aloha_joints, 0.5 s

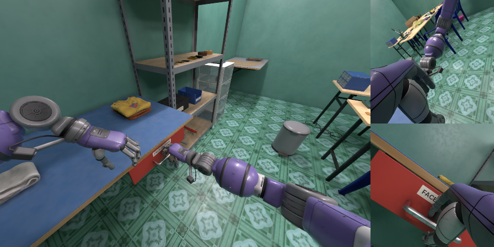R joints 64 36 -53 86 35 -6 11, 623 -66 695, 49 37 -79, 63 47 62, 32, tips 15 24 124, 21 70 126, 4 70 126, -13 70 122. L joints 117 50 -81 100 118 -65 -52, 487 87 877, -1 -10 -99, 11 99 -10, 54, tips 15 -12 124, 22 -81 125, 4 -81 125, -13 -82 122. Torso joints 304. Base. Head -17 36. Camera 202 -26 1201, 78 -24 -58, -30 -95 0
[2.035, 0.866, -1.419, 1.751, 2.068, -1.131, -0.916, 0.56, 0.015, -0.012, 0.124, 0.022, -0.081, 0.125, 0.004, -0.081, 0.125, -0.013, -0.082, 0.122, 1.124, 0.626, -0.929, 1.506, 0.612, -0.111, 0.191, 0.33, 0.015, 0.024, 0.124, 0.021, 0.070, 0.126, 0.004, 0.070, 0.126, -0.013, 0.070, 0.122, 0.304, 0.000, 0.000, 0.000, -0.301, 0.621]

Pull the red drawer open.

[2.035, 0.866, -1.419, 1.751, 2.068, -1.131, -0.916, 0.56, 0.015, -0.012, 0.124, 0.021, -0.081, 0.125, 0.004, -0.081, 0.125, -0.013, -0.082, 0.122, 1.137, 0.607, -0.947, 1.468, 0.614, -0.091, 0.186, 0.31, 0.015, 0.025, 0.124, 0.021, 0.069, 0.126, 0.004, 0.068, 0.126, -0.013, 0.069, 0.122, 0.304, 0.000, 0.000, 0.000, -0.301, 0.621]
